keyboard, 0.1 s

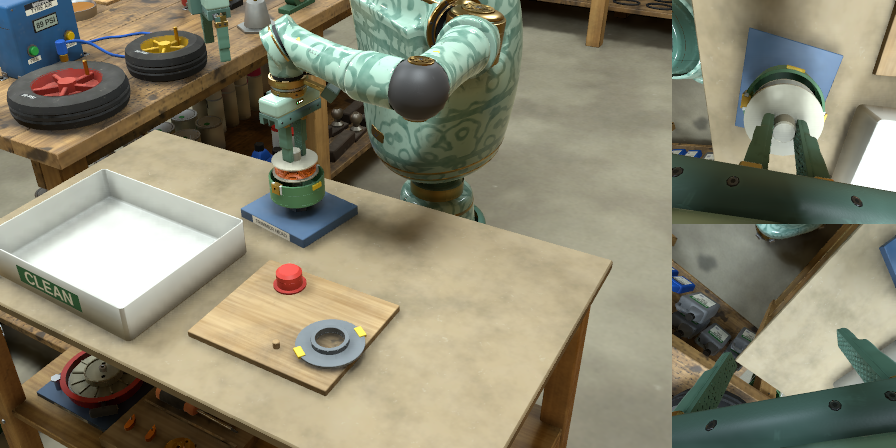R -272 585 1575, 0 100 0, 40 0 -92, 110. L -105 685 1285, 0 100 -1, -65 0 -76, 23. Base. Camera 826, -2 55 83, 100 4 0

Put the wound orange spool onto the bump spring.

L> f2 x22
